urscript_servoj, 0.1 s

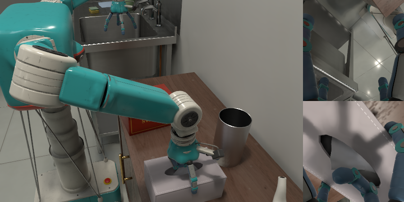R joints 99 102 -120 97 -74 57 4, 393 -578 80, 10 0 -99, -99 -2 -10, 66, tips 0 -97 106, 62 0 125, 0 -17 79, -63 0 125. L joints 90 62 -56 123 -70 101 -7, 352 192 247, 0 0 -100, 0 -100 0, 126, tips 0 73 123, 73 0 123, 0 -73 123, -73 0 123. Torso joints 393. Camera 192 -976 613, 22 80 -56, 96 -26 0
servoj([1.7256, 1.7836, -2.1030, 1.6932, -1.2984, 1.0010, 0.0735]) # right
rq_move(121) # right
set_thumb([0.000, -0.097, 0.106]) # right
set_index([0.062, 0.000, 0.125]) # right
set_middle([0.000, -0.017, 0.079]) # right
set_ring([-0.063, 0.000, 0.125]) # right
servoj([1.5742, 1.0899, -0.9703, 2.1406, -1.2173, 1.7644, -0.1209]) # left
rq_move(0) # left
set_thumb([0.000, 0.073, 0.123]) # left
set_index([0.073, 0.000, 0.123]) # left
set_middle([0.000, -0.073, 0.123]) # left
set_ring([-0.073, 0.000, 0.123]) # left
set_torso([0.393])

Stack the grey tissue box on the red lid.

servoj([1.7269, 1.7845, -2.1022, 1.6944, -1.2991, 1.0028, 0.0742]) # right
set_thumb([0.000, -0.098, 0.105]) # right
set_index([0.045, 0.000, 0.127]) # right
set_ring([-0.052, 0.000, 0.127]) # right
